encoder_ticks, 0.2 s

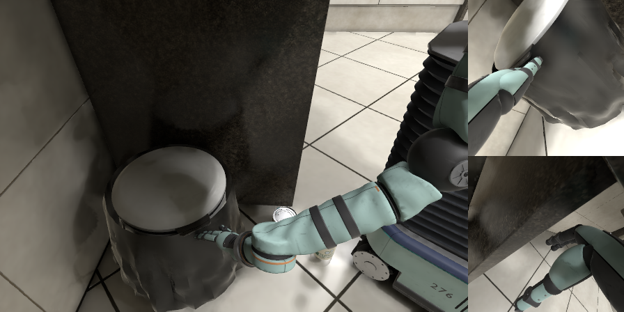R joints 153 31 -107 118 -127 82 -82, 497 57 749, 0 0 -100, 100 0 0, 81, tips 13 -10 103, 18 89 104, 3 90 105. L joints 21 18 47 55 76 -45 -61, 402 540 278, 7 1 -100, -99 -14 -7, 23, tips 47 -87 63, 22 -118 85, 3 -129 86. Torso joints 24. Camera 156 772 884, 52 -54 -66, -73 -68 -2
3790,2404,833,3390,604,2982,1120,81,13,-10,103,18,89,104,3,90,105,2282,2252,2587,2677,2915,1534,1358,23,47,-87,63,22,-118,85,3,-129,86,24

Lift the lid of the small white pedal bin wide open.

3790,2404,833,3390,604,2983,1120,81,13,-10,103,18,89,104,3,90,105,2291,2252,2583,2693,2883,1530,1395,24,47,-87,63,23,-120,82,3,-129,86,24
